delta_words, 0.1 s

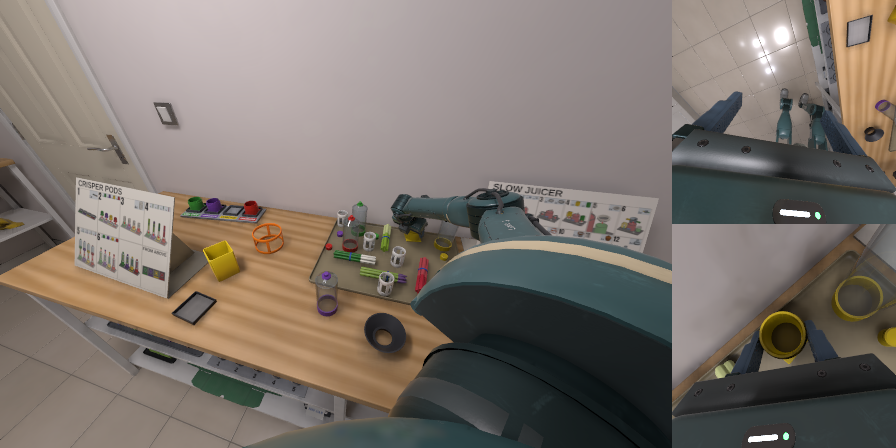R 302 532 692, 44 80 42, 71 -1 -71, 56. L -469 185 92, 0 100 0, 75 0 66, 110. Base. Head -41 36. Camera 570, 0 58 81, 100 0 0

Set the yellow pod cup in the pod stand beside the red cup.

R up 14 tipaway 0 close 4 L right 0 B500500500 E499500
